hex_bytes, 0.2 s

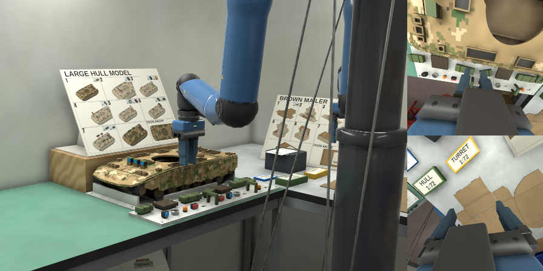R 494 291 1763, 0 100 0, 91 0 41, 94. L -39 331 1526, 0 100 0, 67 1 74, 25. Base. Camera 444, 0 16 99, 100 -3 0

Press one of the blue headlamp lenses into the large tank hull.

80080080080080080000062E97C8D1800800800BC8800800800
